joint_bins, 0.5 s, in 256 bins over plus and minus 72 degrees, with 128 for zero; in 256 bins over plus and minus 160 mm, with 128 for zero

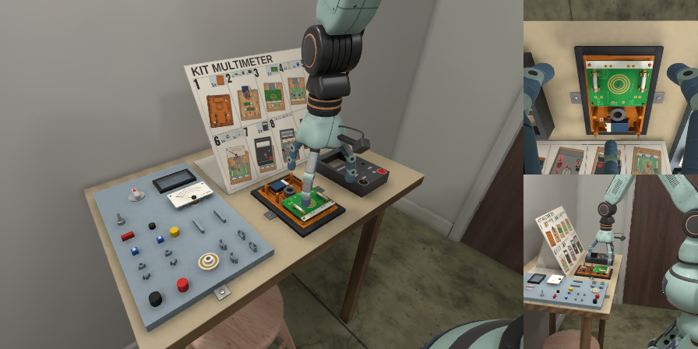R joints 10 27 120 3 26 -80, 398 -75 68, 0 0 -100, 38 92 0, 131, tips 0 -74 147, 64 37 147, -64 37 148. Torso joints 290. Camera 33 255 399, 73 -40 -55, -49 -87 -1

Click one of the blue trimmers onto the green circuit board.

107 129 126 122 129 154 176 128 135 128 117 121 128 139 121 128 128
